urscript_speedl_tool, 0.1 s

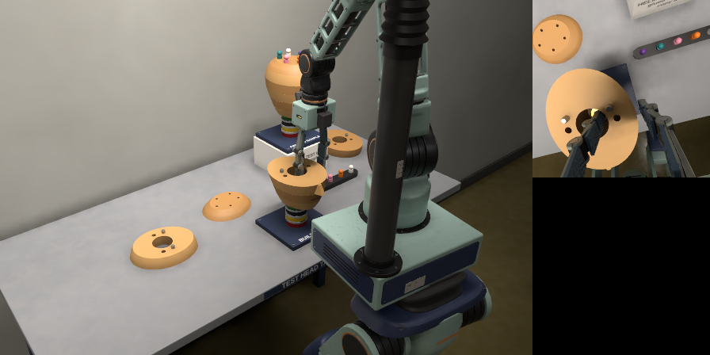R 106 680 1221, -3 100 -1, 80 3 61, 62. Base. Camera 851, -1 50 86, 100 1 0

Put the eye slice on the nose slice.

speedl(in_tool([0.002, -0.004, -0.150, 0.00, 0.00, 0.00]), a=5)
rq_move(140)
set_base([0.000, 0.000, 0.00])
